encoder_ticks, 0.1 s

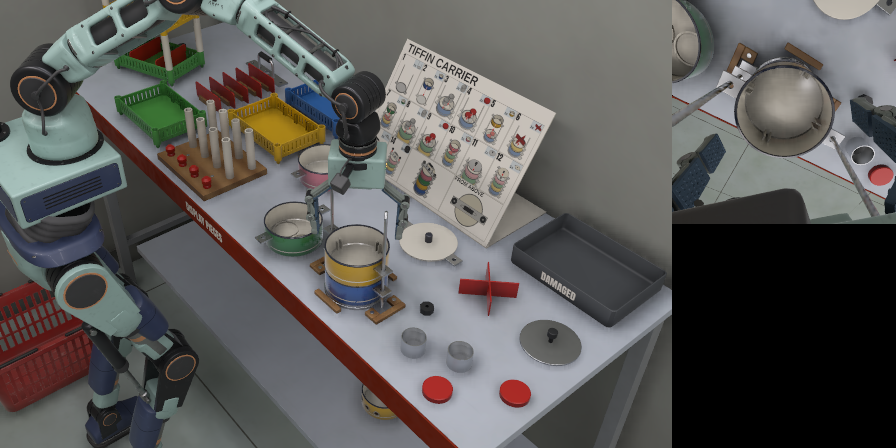R joints 44 52 -31 67 27 67 -120, 341 -541 138, 1 0 -100, 70 -71 1, 138. Torso joints 404. Base. Camera -351 -1339 1011, 49 61 -63, 78 -63 0
2548,2644,1697,2812,2352,2811,688,138,404,0,0,2048

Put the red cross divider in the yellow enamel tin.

2548,2629,1694,2800,2344,2835,694,98,404,0,0,2048
